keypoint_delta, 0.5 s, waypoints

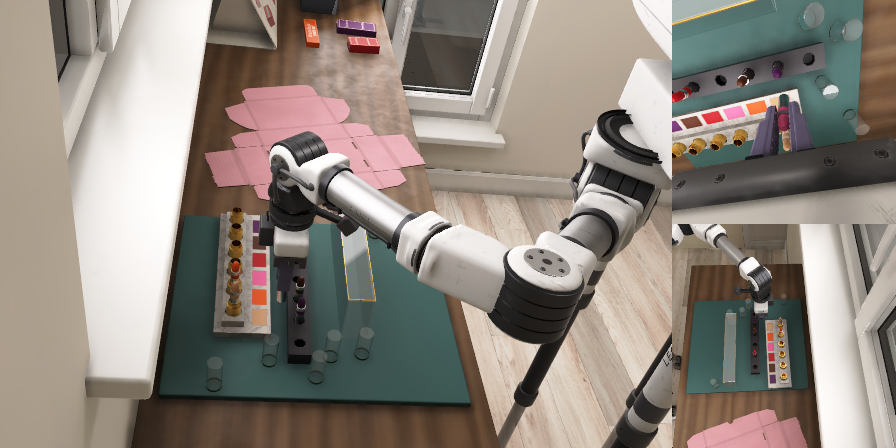R 25 794 826, -1 100 -1, 7 -1 -100, 13. Base. Camera 1723, 8 63 77, 99 -13 0

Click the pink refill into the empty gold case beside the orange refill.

R433498583498500487497500513 B500500500
